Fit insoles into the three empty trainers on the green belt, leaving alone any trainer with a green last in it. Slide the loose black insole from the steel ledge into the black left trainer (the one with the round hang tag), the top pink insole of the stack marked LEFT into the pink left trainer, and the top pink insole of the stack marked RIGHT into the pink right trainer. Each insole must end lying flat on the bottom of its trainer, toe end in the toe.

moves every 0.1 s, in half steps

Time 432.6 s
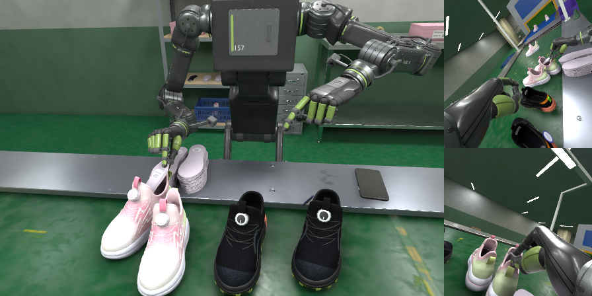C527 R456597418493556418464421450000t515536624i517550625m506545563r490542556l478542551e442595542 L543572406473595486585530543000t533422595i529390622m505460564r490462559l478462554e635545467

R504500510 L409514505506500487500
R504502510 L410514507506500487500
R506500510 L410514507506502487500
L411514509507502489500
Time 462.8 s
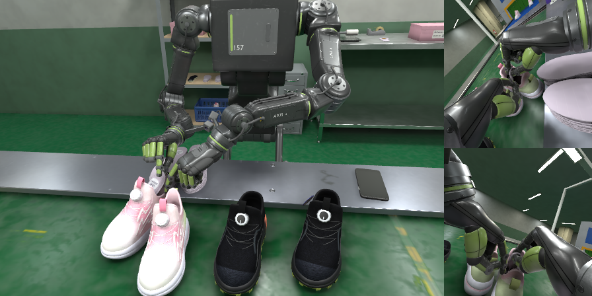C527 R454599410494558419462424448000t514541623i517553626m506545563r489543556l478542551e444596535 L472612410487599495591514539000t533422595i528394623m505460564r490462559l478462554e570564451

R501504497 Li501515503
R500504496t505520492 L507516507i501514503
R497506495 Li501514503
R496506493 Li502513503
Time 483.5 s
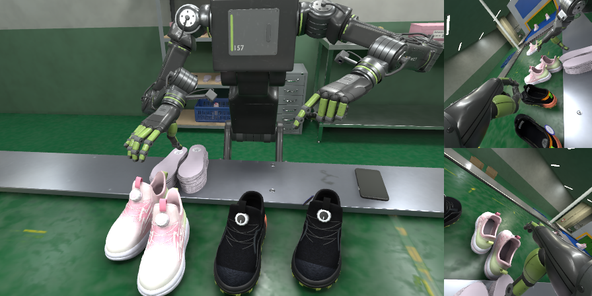C527 R455592418488596475456472414096t515464606i521629607m504631608r487631605l469625583e434588510 L550570405473595485585531543000t533422595i529390622m505460564r490462559l478462554e640543472

Rt501512511i502488511m502489509r499454510l501482515
Rt500518514i502482514m502486512r501419488l506440519
Rt501518511i502482511m502485512r502424464l509419491
Rt502513506i501488506m501487508r504457456l508437460
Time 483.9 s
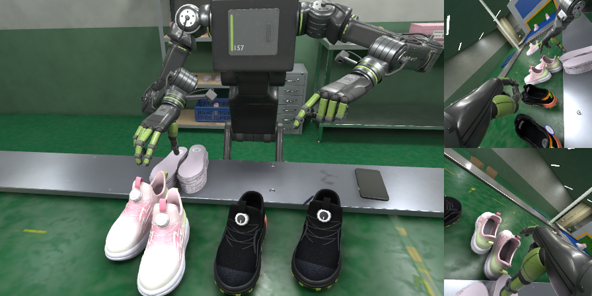C527 R455592418488596475456472414096t515481620i523612621m506617620r488552597l474567602e434588510 L550570405473595485585531543000t533422595i529390622m505460564r490462559l478462554e640543472

Rt500507503i500493503m500490505l504472460
Rt500503501i500498501l501497481
Rt498501500m500497501l501500497
R498500501t499516501i500484501m500488500r500500496l501500497
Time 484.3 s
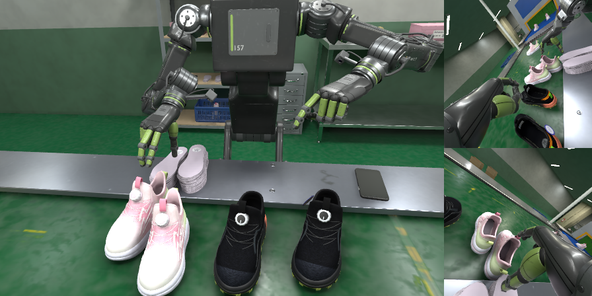C527 R455592418488596475456472414096t516488623i524606624m506607625r490540570l479539563e434588510 L550570405473595485585531543000t533422595i529390622m505460564r490462559l478462554e640543472

R498506501t499517501m500487500
R498510501t500516501i500487500m500488500
R498510501502500499500t500514500i500488500m500487500l500500499
R498508501t500514500i500487500m500488500
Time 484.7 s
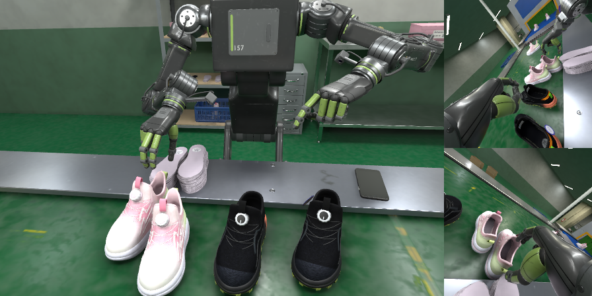C527 R454594418488596475456472414071t515505624i524590625m506593625r490540566l479539560e434588510 L550570405473595485585531543000t533422595i529390622m505460564r490462559l478462554e640543472

R500508500t500508500i500487500m500488500
R500508500t500504500i500495500m500489500
R498508501t500503500i500497500m500495500
R498506501502500499500m500496500
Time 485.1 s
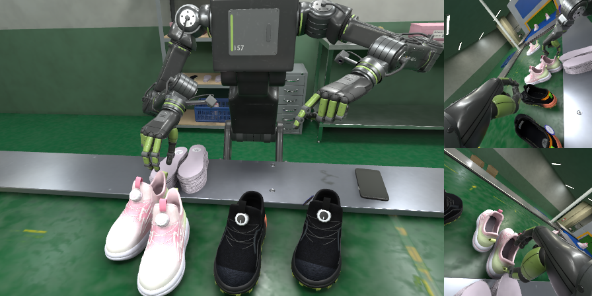C527 R454597417488596476456473414046t515516624i524577625m506577625r490540566l479539560e434589511 L550570405473595485585531543000t533422595i529390622m505460564r490462559l478462554e640543472

Rt500504500i500496500r500500499
Rt500501500i500499500r500501500
Rt500505500i500497500m500497500r500500499l500500499
Rt500499500i500501500m500499500r500500501l500499500
Rl500500501
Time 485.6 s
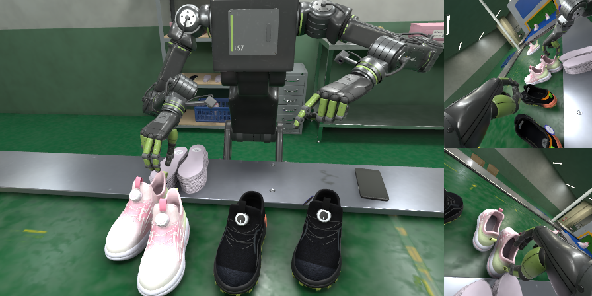C527 R454597417488597477456474414038t515521624i524573625m506574625r490540566l479539559e434589511 L550570405473595485585531543000t533422595i529390622m505460564r490462559l478462554e640543472

Ri500502500l500500501
R497502502t500503500i500499500m500499500r500500499
R497504502t501508499i500496499m500497499r500500498l500500498
R496506505t500503500i500499500m500499500r500500499l500500499
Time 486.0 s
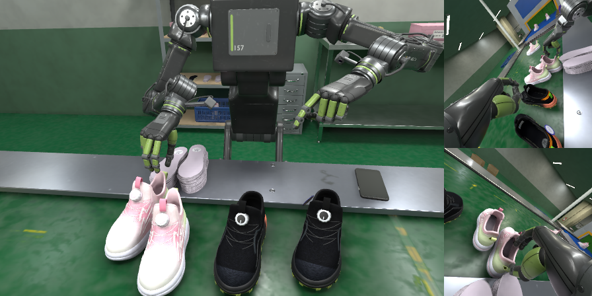C527 R454598417488597477456474414037t515522624i524573625m506574625r490540566l478539560e434589511 L550570405473595485585531543000t533422595i529390622m505460564r490462559l478462554e640543472

R496508505502500499500t500499500
R495508503i500501501r500500501
R495508503
R495508503t500502500i500499500m500499500
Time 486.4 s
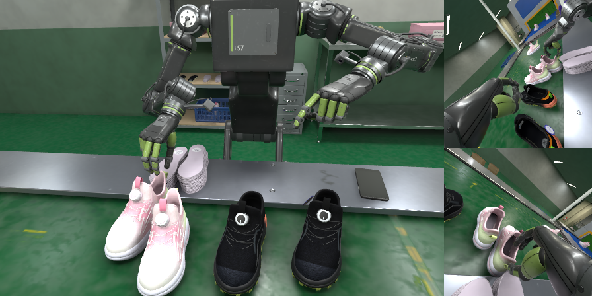C527 R453600418489597477456475414038t515521624i524573626m506574625r490540566l478539559e434589512 L550570405473595485585531543000t533422595i529390622m505460564r490462559l478462554e640543472

R498508504t500507499i500497499m500497499r500501498l501500499
R499510503t500501500i500499500m500499500r500501500l501500500
R501510502t500498500
R501510502r500500501l500500501
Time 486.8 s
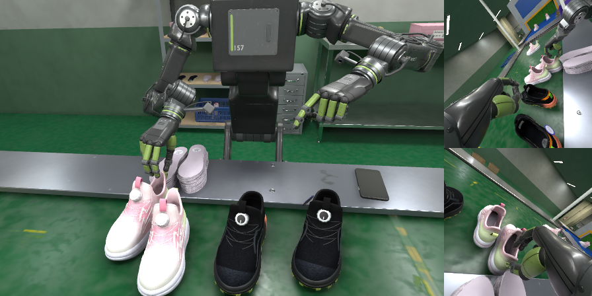C527 R453602418489597477456475414033t515524624i524572625m506572625r490541566l479539559e434589514 L550570405473595485585531543000t533422595i529390622m505460564r490462559l478462554e640543472

R499512503502500499500
R498496501t501497501
R497494499500500500500
hold
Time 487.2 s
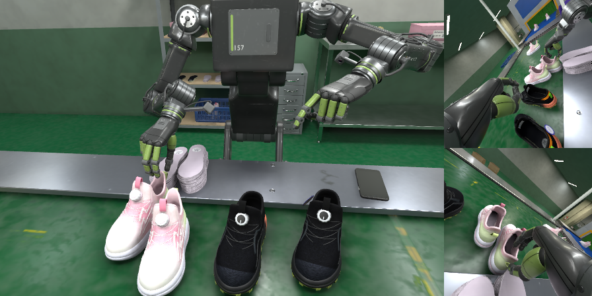C527 R453602418489597478456476414037t515520624i524572626m506572625r490541566l479539560e434589513 L551570405473595485585531543000t533422595i529390622m505460564r490462559l478462554e640543472

Rt500501500
hold
hold
R498498501511502495500t500512500i500489500m500489500
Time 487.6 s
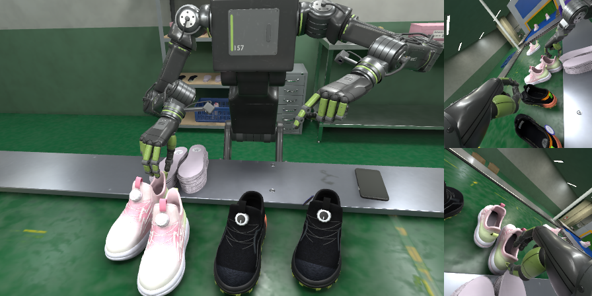C527 R453602418489597478456475414036t515521624i524572626m506572625r490541566l479539560e434589513 L551570405473595485585531543000t533422595i529390622m505460564r490462559l478462554e640543472

R499498498520502490500t500505500i500497500m500499500
R499496498515500493500t500504500i500496500m500497500
R500498500t500501500i500498500m500499500
R499502503502500499500t500508498i499493499m500494499r500500499l500500499
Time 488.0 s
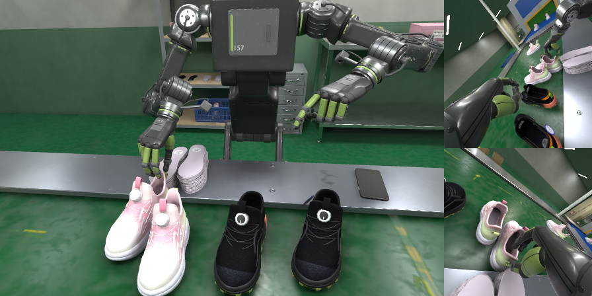C527 R453602418493599487455486412025t515527625i524566626m506568625r490541566l479539560e435588509 L550570405473595485585531543000t533422595i529390622m505460564r490462559l478462554e640543472

R499504503503500498500t501510497i499493498m500494498r500500497l500500497
R498506501t500501500i500499500m501500500r500499500l501500500
R496508498502500499500t500505499i500499500m500499500r499500500l501500500
R496510498502500499500i500499500r500500499l500500499
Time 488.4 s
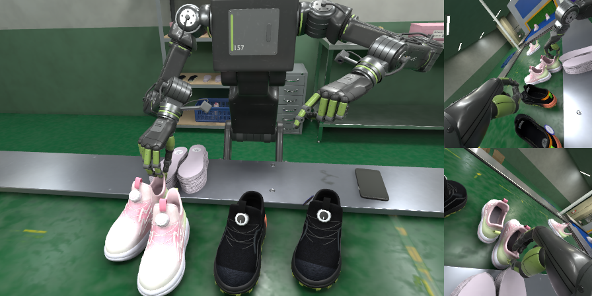C527 R454603418495599489455488412018t515530624i523562625m506564624r490540565l479539559e435588508 L551570405473595485585531543000t533422595i529390622m505460564r490462559l478462554e640543472

R497512499503500498500t501506499m500499500
Rr500500497l500500498
Rr500501498l500501498
Rr500501498
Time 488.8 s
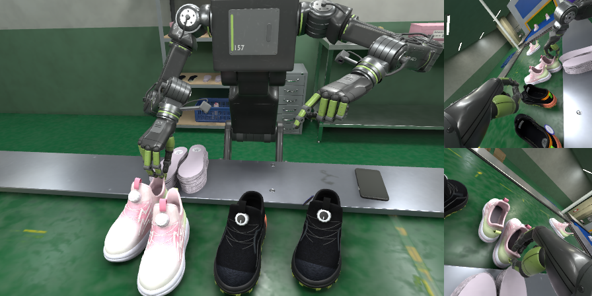C527 R454603418496599491455490412014t514533623i523560625m506563624r490540562l478539556e436588508 L551570405473595485585531543000t533422595i529390622m505460564r490462559l478462554e640543472

hold
R496510500
hold
hold
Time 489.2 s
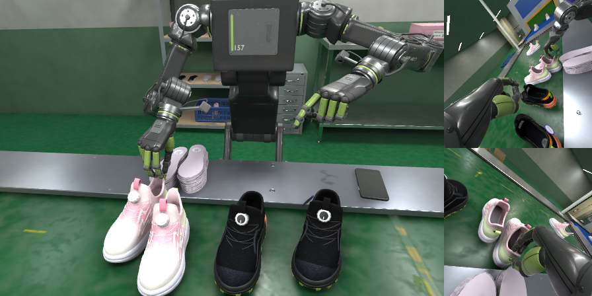C527 R454603418496599491455490412012t514534623i523560625m506563624r490541561l478540555e435588508 L551570405473595485585531543000t533422595i529390622m505460564r490462559l478462554e640543472

hold
hold
hold
R496504500
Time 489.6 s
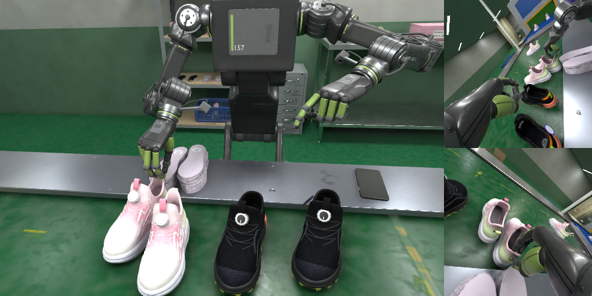C527 R454603418496599491455490412012t514534623i523560625m506563624r490541561l478540555e435588508 L551570405473595485585531543000t533422595i529390622m505460564r490462559l478462554e640543472

R496498500
hold
R498498501
hold
hold
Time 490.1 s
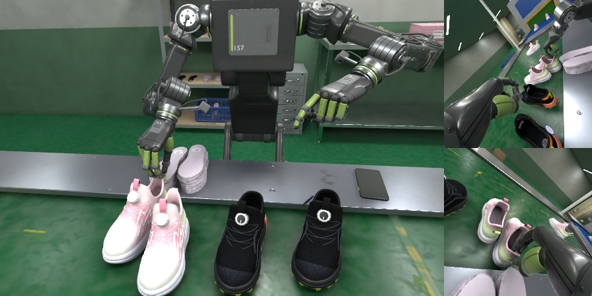C527 R453603418495600491454490412012t515534623i523560625m506563624r490541561l478540555e435588508 L550570405473595485585531543000t533422595i529390622m505460564r490462559l478462554e640543472

R495498503498496501500
R488498503500492500500
R481500503500490500500
R475500502500486500500
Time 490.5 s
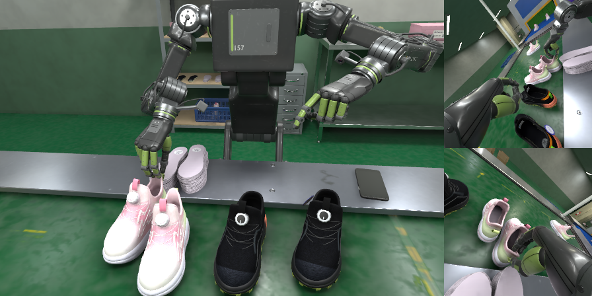C527 R451603418496599491459490409013t516534624i523560625m506563624r490541561l478540555e433587509 L551570405473595485585531543000t533422595i529390622m505460564r490462559l478462554e640543472

R469500500500482500500
R467502497499482498500
R469500496499482498500
R473500495498486501500
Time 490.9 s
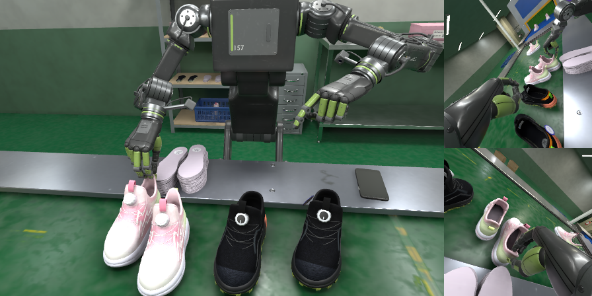C527 R445603417497600490471490405013t516533624i523560625m506563624r490541561l478540555e426584512 L550570405473595485585531543000t533422595i529390622m505460564r490462559l478462554e640543472

R485500498498492501500
hold
R498500501500500500500
hold
R499498503
